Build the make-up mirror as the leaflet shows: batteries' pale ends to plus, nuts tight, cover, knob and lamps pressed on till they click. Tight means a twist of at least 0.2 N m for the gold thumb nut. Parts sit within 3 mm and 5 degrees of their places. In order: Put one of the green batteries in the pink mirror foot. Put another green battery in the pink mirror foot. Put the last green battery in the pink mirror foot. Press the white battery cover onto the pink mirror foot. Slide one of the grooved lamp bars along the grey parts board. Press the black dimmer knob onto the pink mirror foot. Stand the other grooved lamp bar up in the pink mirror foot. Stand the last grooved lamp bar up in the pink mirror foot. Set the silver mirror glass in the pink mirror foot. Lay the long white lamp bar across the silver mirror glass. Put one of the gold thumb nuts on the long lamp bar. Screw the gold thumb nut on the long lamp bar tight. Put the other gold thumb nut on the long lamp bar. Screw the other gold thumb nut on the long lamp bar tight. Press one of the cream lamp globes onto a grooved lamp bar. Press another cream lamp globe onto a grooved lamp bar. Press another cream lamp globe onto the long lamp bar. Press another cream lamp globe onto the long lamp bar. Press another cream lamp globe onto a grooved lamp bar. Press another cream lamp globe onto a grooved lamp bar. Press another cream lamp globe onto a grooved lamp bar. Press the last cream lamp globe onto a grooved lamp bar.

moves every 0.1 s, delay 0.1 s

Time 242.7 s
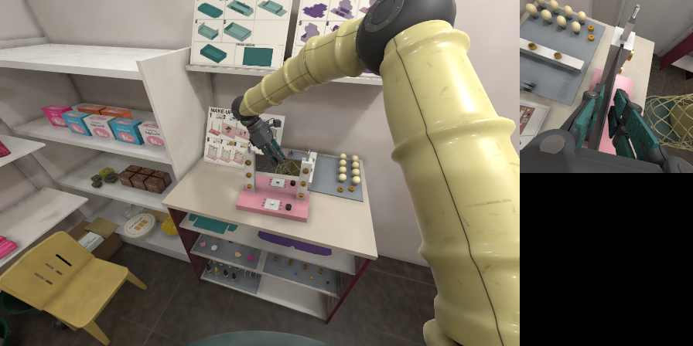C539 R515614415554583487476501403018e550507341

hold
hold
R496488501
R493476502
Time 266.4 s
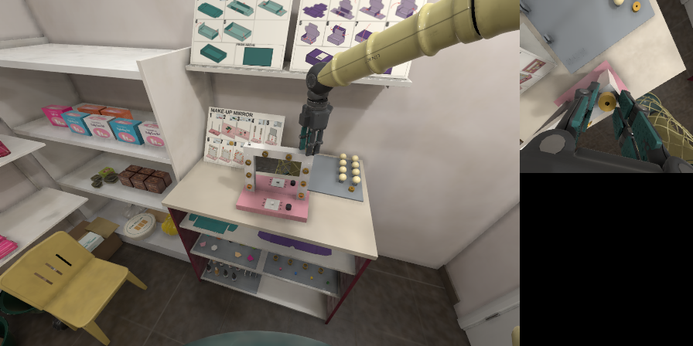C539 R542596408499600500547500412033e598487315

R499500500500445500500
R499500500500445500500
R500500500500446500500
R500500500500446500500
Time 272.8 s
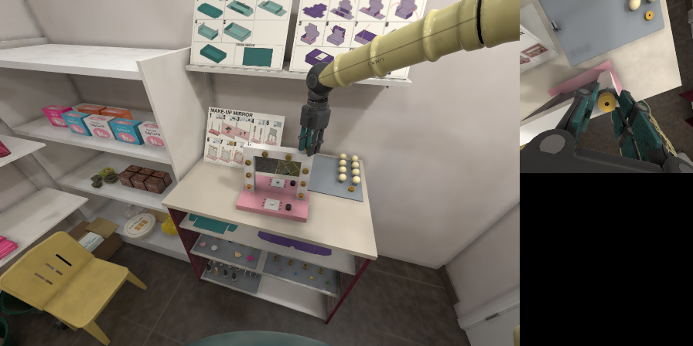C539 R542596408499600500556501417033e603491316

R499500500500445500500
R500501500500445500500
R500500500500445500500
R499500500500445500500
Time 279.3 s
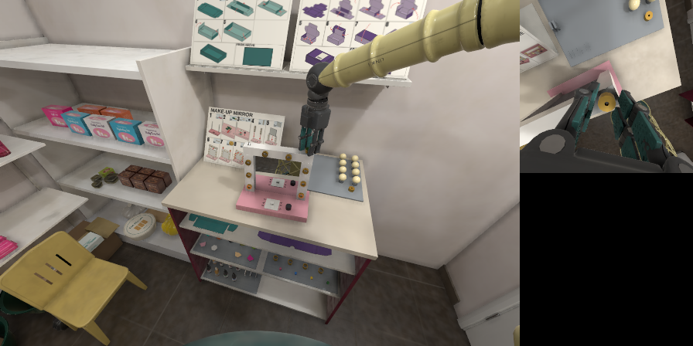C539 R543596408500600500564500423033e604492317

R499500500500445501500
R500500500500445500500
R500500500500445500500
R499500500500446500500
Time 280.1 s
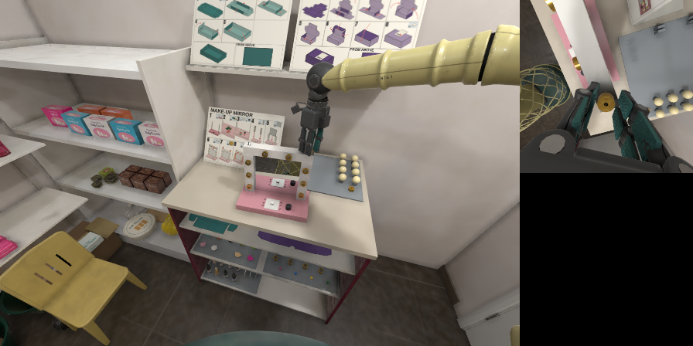C539 R542596408499600500570500571033e622512322

R499500500500448500500
R499500500500448500500
R500500500500448500500
R500500500500448500500
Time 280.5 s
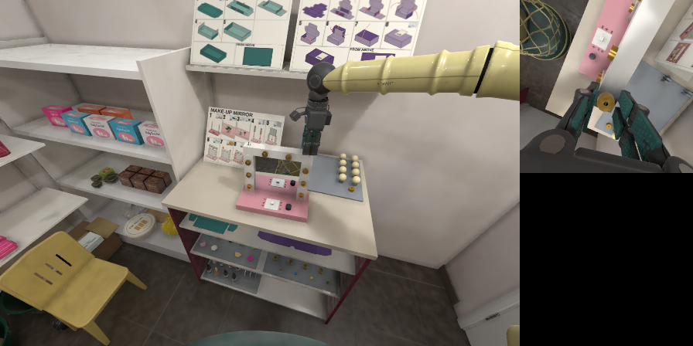C539 R542596408499600500498500600033e626520324

R500500500500448500500
R499500500500448500500
R499500500500447499500
R499500500500447499500
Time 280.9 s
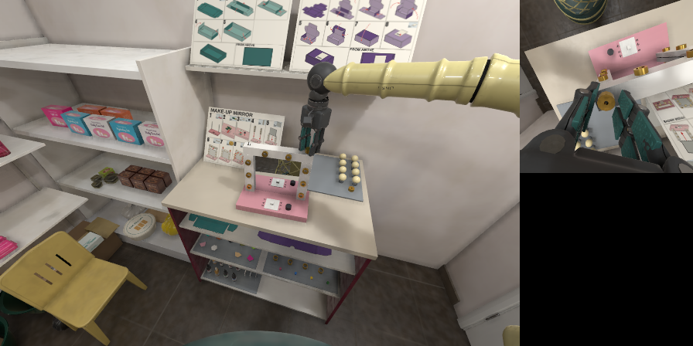C539 R543596408499600500427499569033e629526326

R499500500500448500500
R500500499500448500500
R500500499500458500500
R499500500500479500500
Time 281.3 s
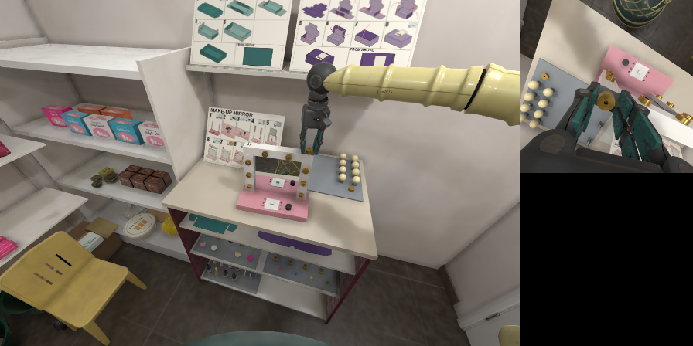C539 R543596408499600500400499496033e631532327

R499500500500504500487
R499500500500530500500
R499499500500547500500
R499499500500552500500
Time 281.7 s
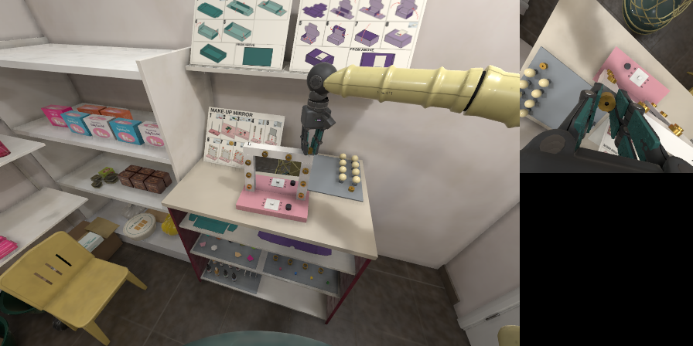C539 R543597408499600500400499498023e631532327

R499499500500553500500
R499499500500553500497
R499499500500553500500
R499499501500552500500
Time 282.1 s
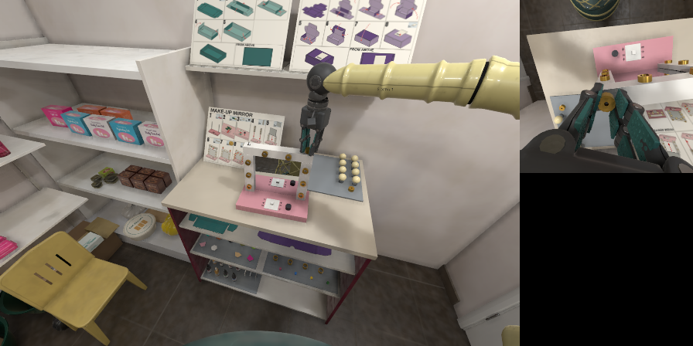C539 R542597408499600500428499570022e629526326

R499498501500552500500
R499498501500553500500
R499498501500553500500
R499498501500552500500
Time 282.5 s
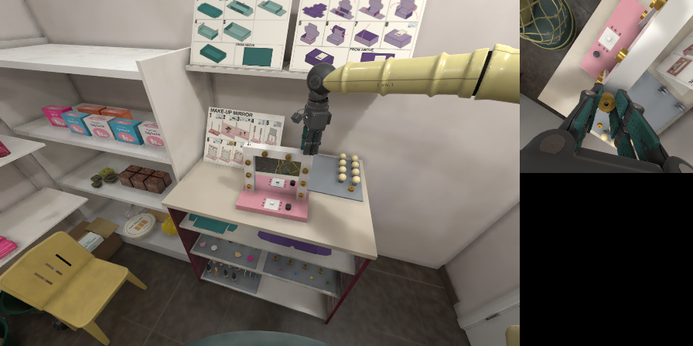C539 R542597408499600500500500600022e626519324

R499498501500552500500
R499498501500553500500
R499498501500554499500
R499498501500555499500
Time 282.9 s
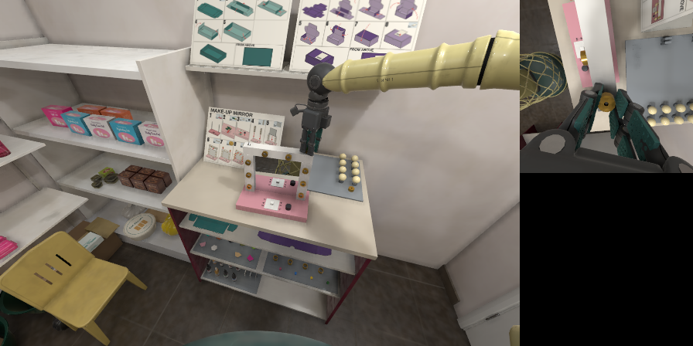C539 R543597408499600500571501570022e622512322

R499498500501555500500
R499498500501555500500e481475493
R499498500500555500500
R499498500500555499500
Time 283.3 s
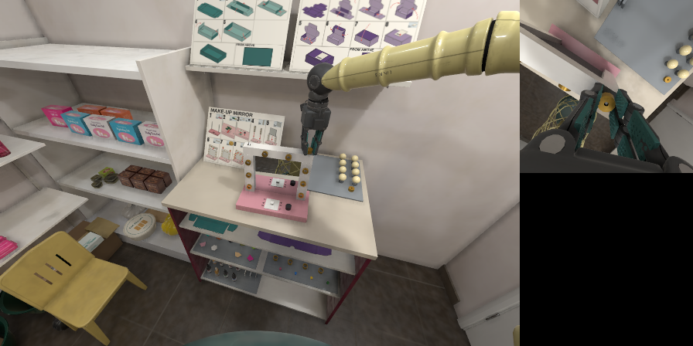C539 R542597408499600500600501494022e615503320

R499498500500555499500
R499498500500555500500
R499498500500555500500e470475493
R499498500500555499500
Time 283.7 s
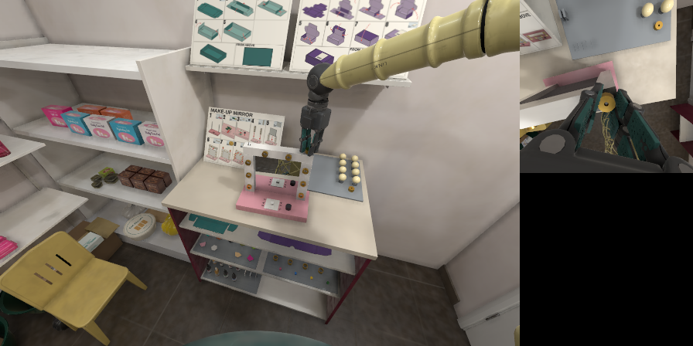C539 R543597408499600500570501429022e606493317

R499498500500555499500
R499498500500555499500
R499498500499555499500
R498498500499555499500
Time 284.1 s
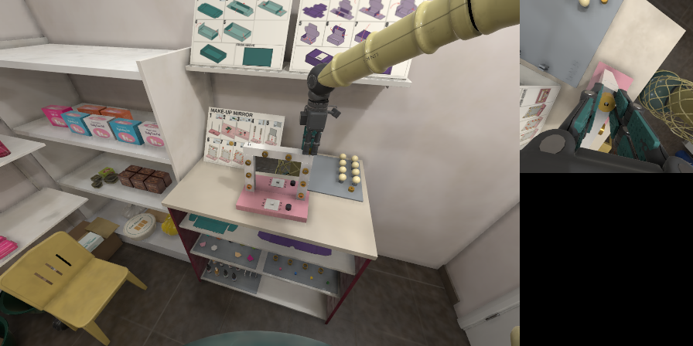C539 R543597408499600500484500401022e591483314

R498498500500553499500e457483493
R499498499500536499500
R499498499500514499500
hold
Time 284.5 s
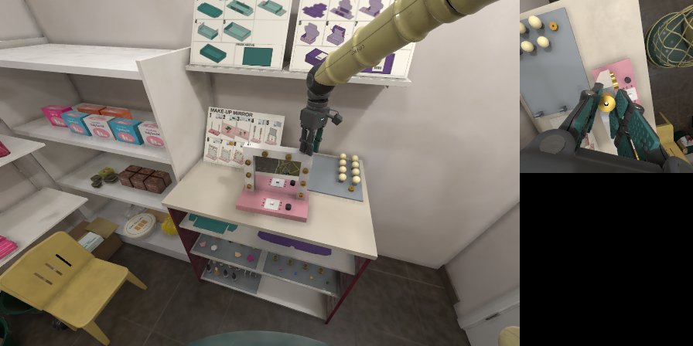C539 R543597408499600500423499437022e576477311

hold
hold
R499498500500477500511
R499498500500455500500
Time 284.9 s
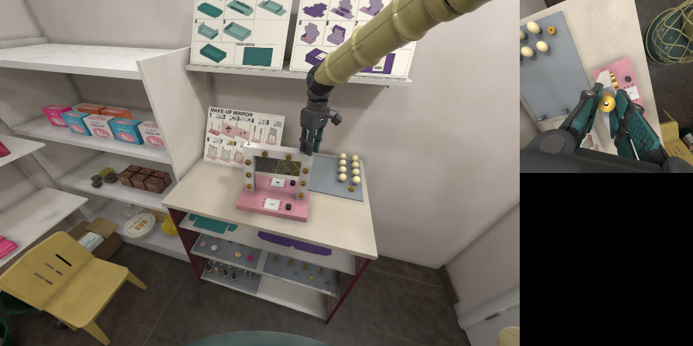C539 R543597408499600500421499438022e575476311

R499498500500446501500
R500501500500446501500
R500501500500447501500
R500500499500447500500e532519506
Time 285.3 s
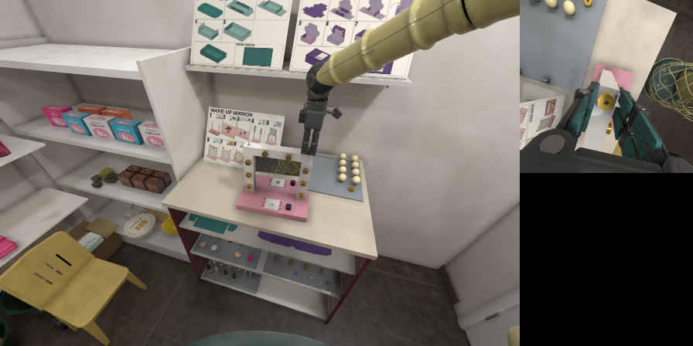C539 R542596409499600500483500401033e591483314

R500500500500447500500
R499500500500447500500
R500500500500447501500
R500500500500447501500
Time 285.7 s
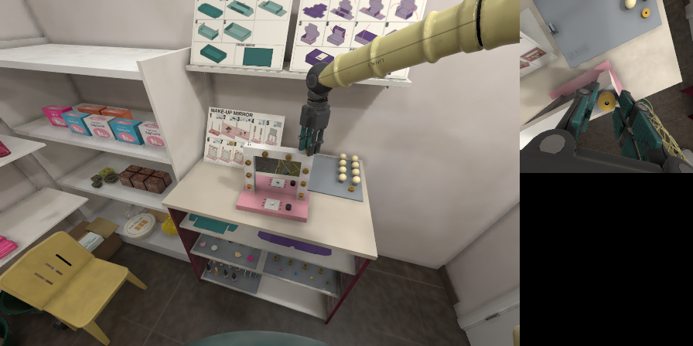C539 R542596408500600500560500420033e605493317

R500500500500447500500
R499500500500447500500
R499500500500447500500
R500500500500446500500
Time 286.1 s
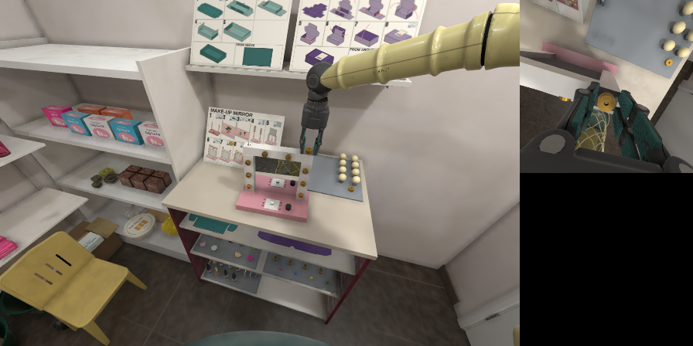C539 R542596408499600500599501488033e615503320

R500500499500447500500
R500500499500447500500
R499500500500447500500
R499500501500447500500
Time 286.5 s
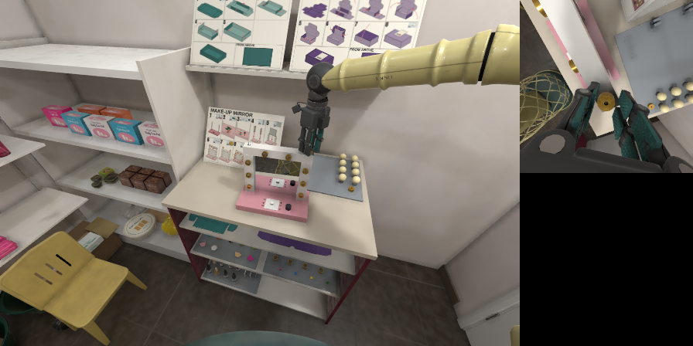C539 R543596408500600500577500564033e622512322

R500501500500447500500
R500500500500447500500
R500500500500447500500
R499500500499447500500
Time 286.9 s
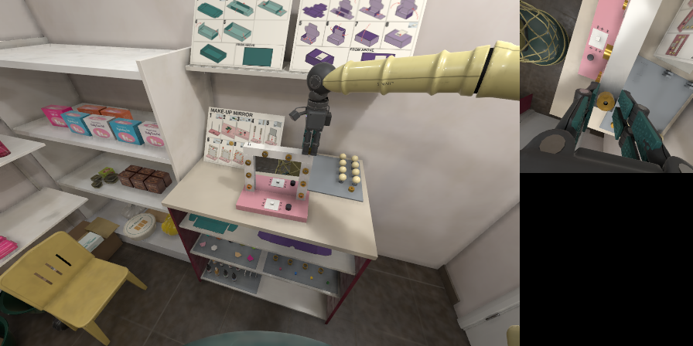C539 R543596408499600501507500600033e626519324

R499500500500447500500
R499500499500447500500
R500500499500447500500
R499500500500448500500
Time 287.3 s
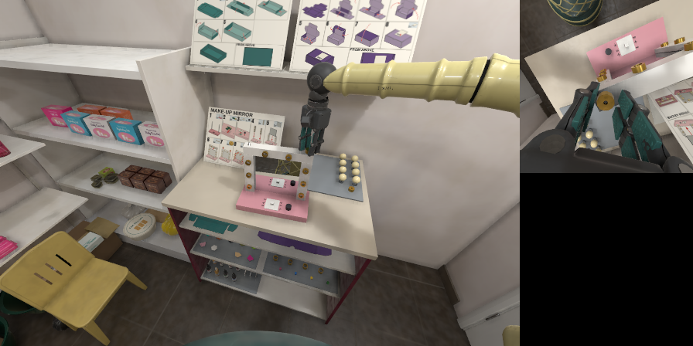C539 R543596408499600500433499574033e629526326

R499500500500449500500
R499500500500451500500
R500500500500467500500
R500500500500489499467
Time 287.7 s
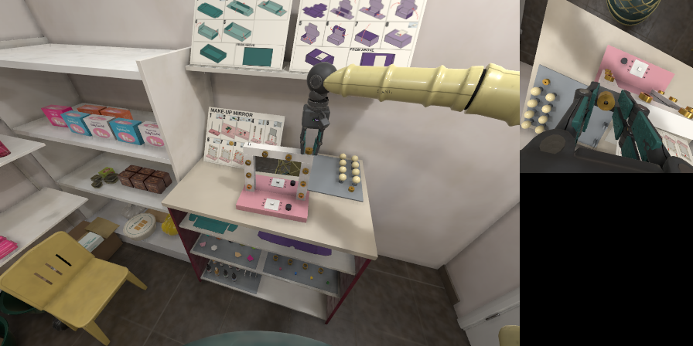C539 R542596408499600500401499515033e631532327

R499499500500516499500
R499499499500539500500
R499499500501550500500
R499499500500552500500
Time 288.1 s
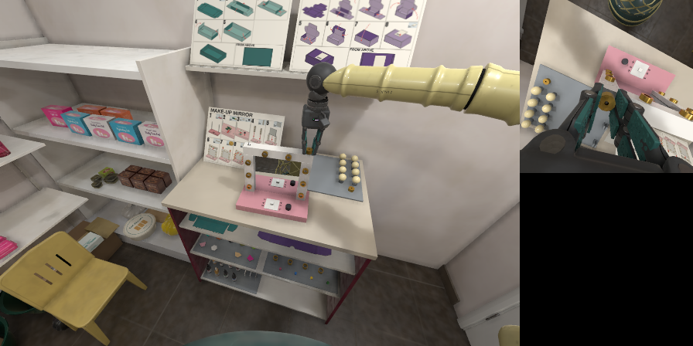C539 R543597408499600500403499523022e630530327

R499499500500552500500
R499499500500553500500
R499499500500553500500
R499499500500552500500
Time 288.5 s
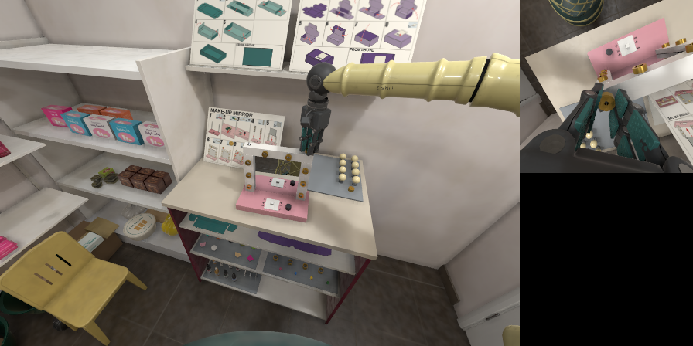C539 R543597408499600500448500586022e628524325

R499499500500552500500
R499499501500552500500
R499499501500552500500
R499499501500552500500
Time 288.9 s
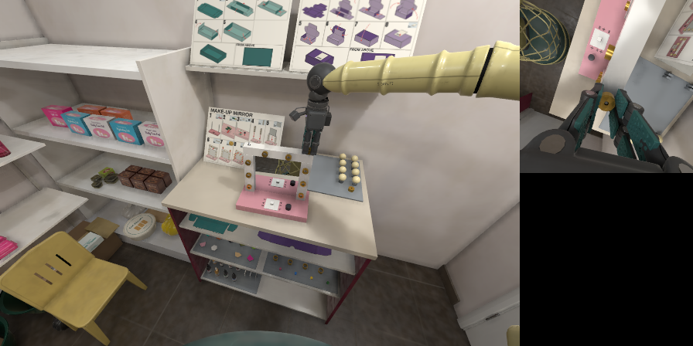C539 R543597408499600500525500597022e625518324

R499499501500553500500
R499499501500554500500
R499499501500555500500
R499499501500555500500
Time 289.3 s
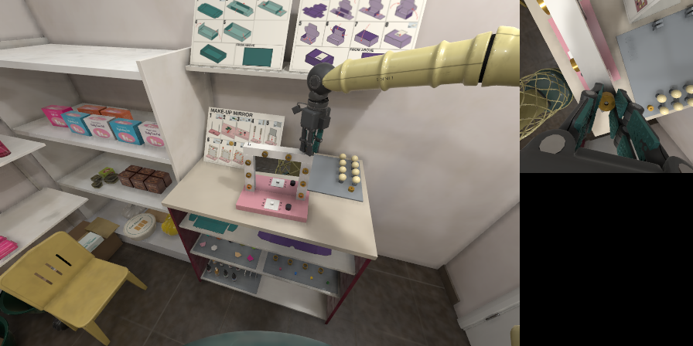C539 R543597408499600500587501550022e621510322

R499499501500555499500
R499499501500555499500e478475494
R499499501500555499500
R499499500500555499500
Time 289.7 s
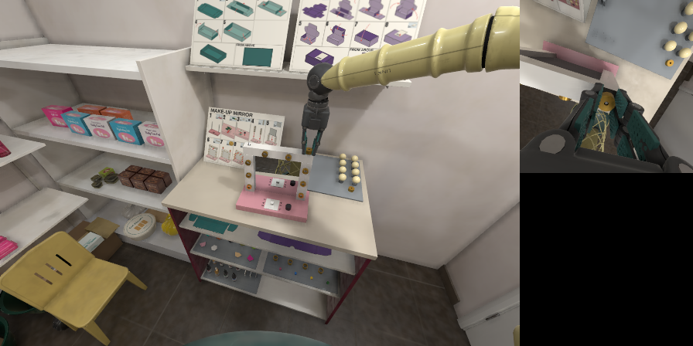C539 R542597408499600500595501469022e613501319

R499499500500555499500
R499499500500555499500e469475493
R499499500500549500500
R499499500500529500500
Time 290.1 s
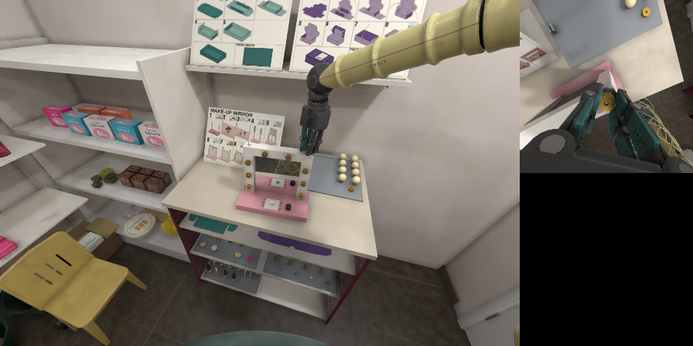C539 R542597408499600500542501409022e603491316

hold
hold
R499499500500521500500
R499499500500537500500
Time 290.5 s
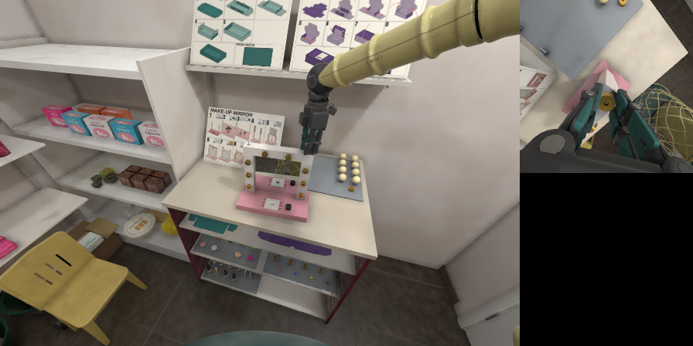C539 R543597408499600500519500402022e599488315

R499499500500527499500
R499499500500511499500
hold
hold
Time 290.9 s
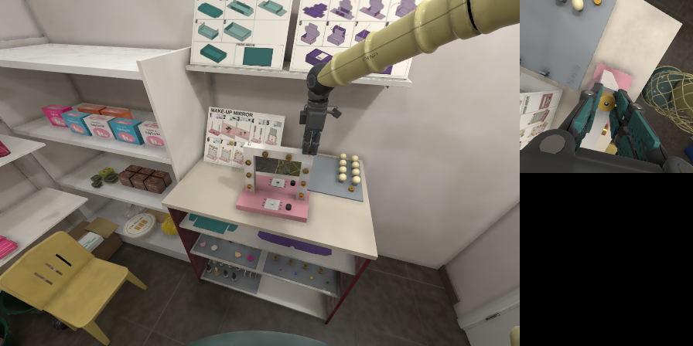C539 R543597408500600500485500401023e593484314

R499499500500502500513
hold
hold
hold
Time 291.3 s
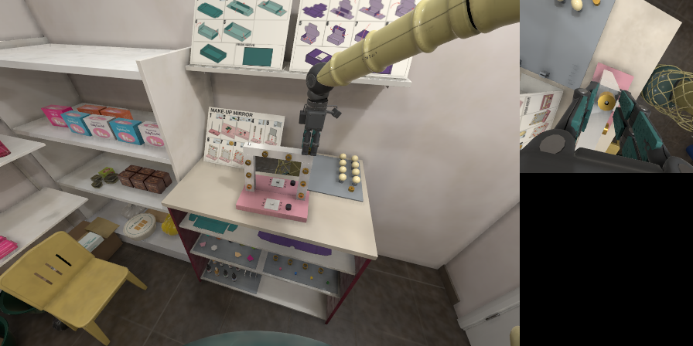C539 R542596408500600500484500401036e593484314

hold
hold
hold
R498492495e507499495
R498485488e516498490
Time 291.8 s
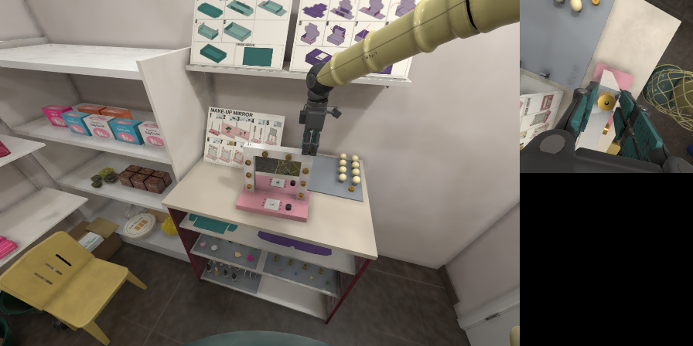C539 R542596408500600500483500401036e593484314

R501485474501498500500e519493481
R507492464501495500500
R523501470500490499500
R539509485500485499500
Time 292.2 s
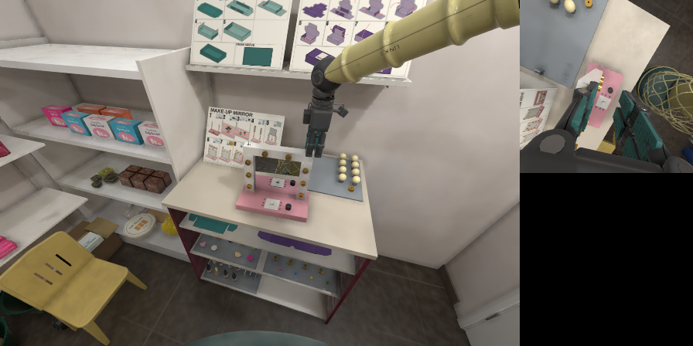C539 R545591397500600502489502401036e600481306

R544520501499483499500
R543527510499483499500
R537532516500483499500
R532533518500483499500
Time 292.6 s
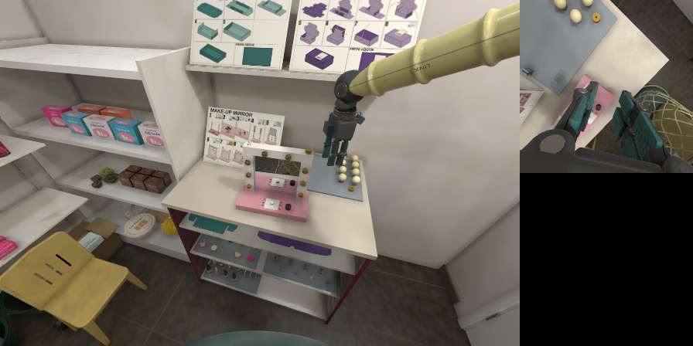C539 R561599397501600501511501401036e614487304

R530535520500483500500
R530537520500483500500
R529538520500483500500
R528538520500483500500
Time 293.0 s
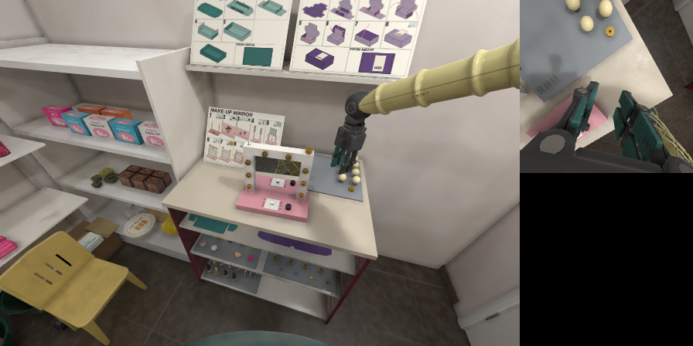C539 R576616406500600501539501408036e624501310

R528537520500483500500
R529537520500482500500
R530537520501482500500
R530536520501483500500
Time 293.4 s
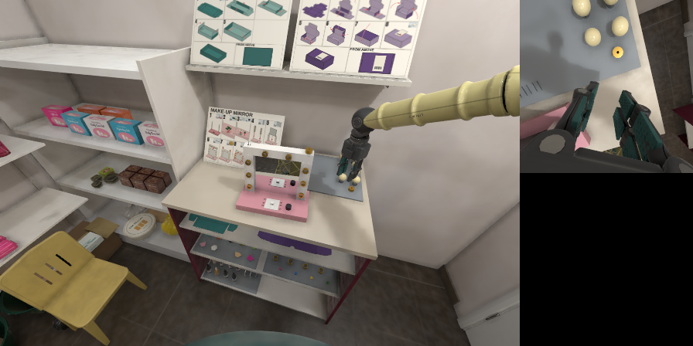C539 R589633415500600500562500422036e631516318

R530535520500483500500
R528533519500484500500
R523526515501487500500
R516518511501491500500
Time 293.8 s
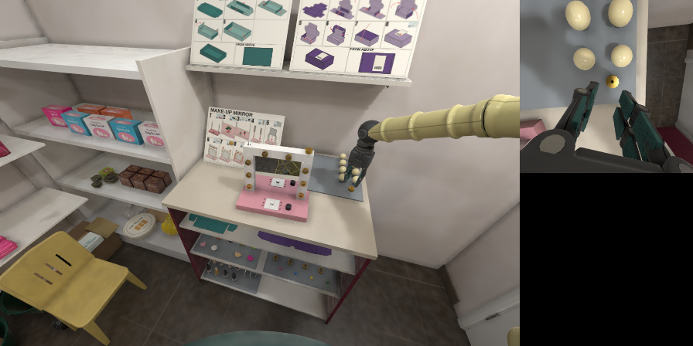C539 R602648423499600500579500439036e635531323

R507508506
hold
hold
hold
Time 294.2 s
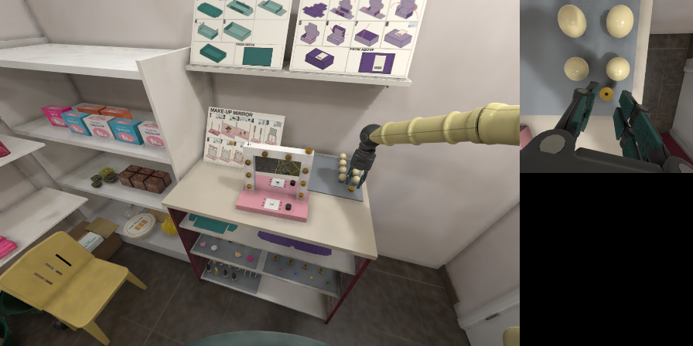C539 R605651426499600500583501444036e636536325

R500509500500499500500
R500519500
R499523500
R499520500
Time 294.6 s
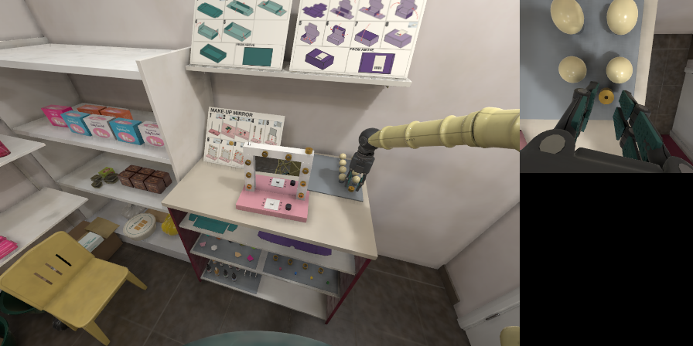C539 R606657426499600500583501444036e636538326

R499512500
hold
hold
R499499500501500500481
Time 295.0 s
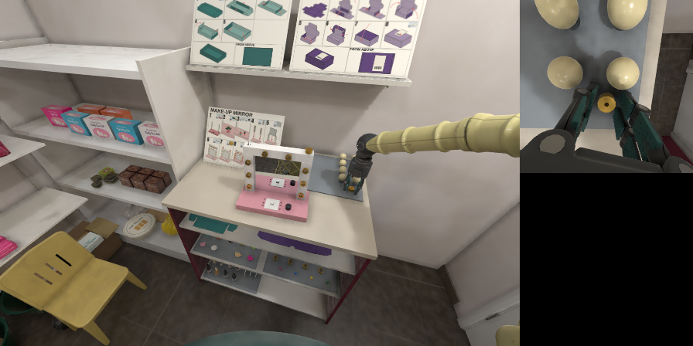C539 R605661426499600500583501444036e635541328

hold
R500499499
hold
hold
